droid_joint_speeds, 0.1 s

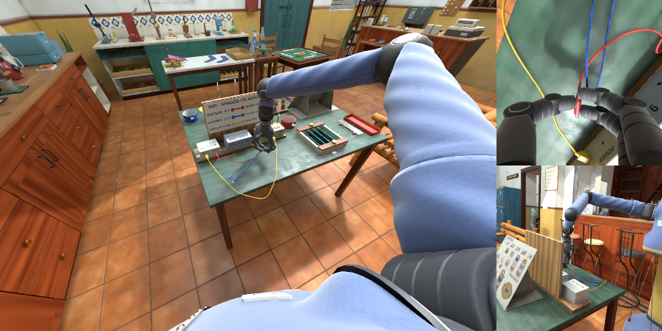R joints 103 37 -121 91 -67 9 103, 840 -290 64, 2 0 -100, 76 65 1, 2, tips 0 -15 159, 15 7 162, -15 11 160. Torso joints 649. Base. Camera 136 -26 706, 67 -17 -72, -24 -97 0

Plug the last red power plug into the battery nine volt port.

[0.10, -0.16, -0.16, -0.12, 0.14, 0.26, -1.10, 1.00, 0.000, 0.011, -0.010, 0.000, 0.000, 0.000, 0.000, 0.000, 0.000, -0.012, 0.000, 0.000, 0.00]
